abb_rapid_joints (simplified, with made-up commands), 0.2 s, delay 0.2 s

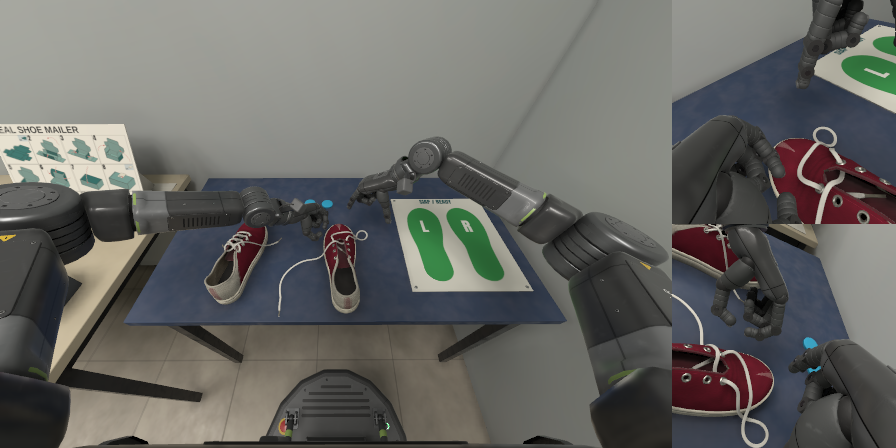R joints 75 36 -72 85 90 -63 -17, 536 -91 149, -8 3 -100, 47 88 -1, 71, tips 15 -12 123, 15 106 123, 6 43 75, -10 40 66, -21 39 59. L joints 90 37 -112 96 76 -21 53, 511 36 87, -18 -45 -87, -92 39 -1, 6, tips 17 -32 106, 18 -62 108, 6 -43 74, -10 -40 66, -22 -39 59. Torso joints 275. Base. Head 0 46. Camera 101 0 602, 66 0 -76, 0 -100 0
T_ROB_R: MoveAbsJ [75.4,36.0,-71.5,85.3,89.9,-62.5,-16.8], v10, fine, tool0;
T_ROB_R: g_MoveTo 71.4;
T_ROB_R: Set_thumb [14.8,-11.9,123.1];
T_ROB_R: Set_index [15.1,105.5,123.5];
T_ROB_R: Set_middle [6.2,43.4,74.8];
T_ROB_R: Set_ring [-10.1,40.3,66.0];
T_ROB_R: Set_little [-21.5,39.2,59.3];
T_ROB_L: MoveAbsJ [89.9,37.3,-111.5,95.5,76.0,-20.9,53.3], v10, fine, tool0;
T_ROB_L: g_MoveTo 5.8;
T_ROB_L: Set_thumb [17.2,-31.9,106.1];
T_ROB_L: Set_index [17.8,-62.1,107.6];
T_ROB_L: Set_middle [6.3,-43.3,74.3];
T_ROB_L: Set_ring [-9.9,-39.7,65.6];
T_ROB_L: Set_little [-21.5,-39.0,59.3];
Set_torso [275.0];
Set_base [0.0,0.0,0.0];
Set_head [0.0,45.8];

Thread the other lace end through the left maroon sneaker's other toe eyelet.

T_ROB_R: g_MoveTo 71.3;
T_ROB_R: Set_thumb [14.9,-11.3,123.1];
T_ROB_R: Set_index [15.0,105.9,123.4];
T_ROB_R: Set_middle [6.2,43.4,74.7];
T_ROB_R: Set_ring [-9.9,40.3,66.6];
T_ROB_R: Set_little [-21.0,39.0,58.4];
T_ROB_L: MoveAbsJ [92.0,38.6,-107.8,91.5,100.4,-28.3,14.6], v100, fine, tool0;
T_ROB_L: g_MoveTo 6.1;
T_ROB_L: Set_thumb [17.2,-32.3,106.9];
T_ROB_L: Set_index [18.1,-62.1,107.9];
T_ROB_L: Set_middle [6.2,-43.5,74.6];
T_ROB_L: Set_ring [-10.0,-39.9,65.4];
T_ROB_L: Set_little [-21.1,-39.2,59.1];
